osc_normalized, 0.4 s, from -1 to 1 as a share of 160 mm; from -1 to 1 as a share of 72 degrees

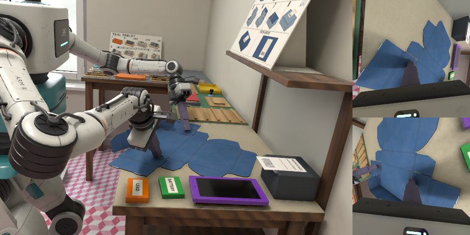R 433 -89 17, 32 51 -80, -41 -69 -60, 0. L 573 131 18, 17 -58 -79, 18 -77 61, 0. Base. Camera 322 -928 424, 18 93 -32, 98 -16 9

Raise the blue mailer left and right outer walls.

[0.116, 0.003, -0.001, 0.003, 0.001, 0.170, 0.99, -0.195, 0.142, 0.003, 0.000, 0.000, 0.166, 1.00, -0.002, 0.000, 0.000]
